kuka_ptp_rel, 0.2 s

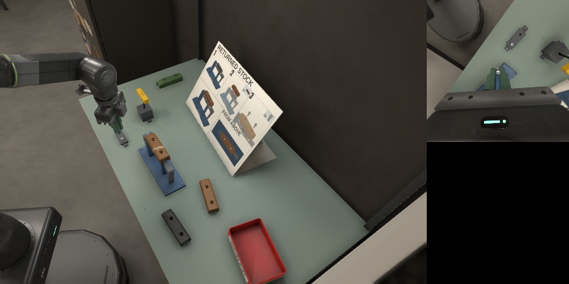R joints -53 27 90 0 63 -111, 387 320 147, 0 0 -100, 27 96 0, 8. Torso joints 394. Base. Camera 640 -331 865, 7 62 -78, 100 -8 2

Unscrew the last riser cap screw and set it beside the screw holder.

PTP_REL {A1 -5.04, A2 3.70, A3 -1.27, A4 -0.44, A5 -2.20, A6 9.98}
GRIP(0.4)
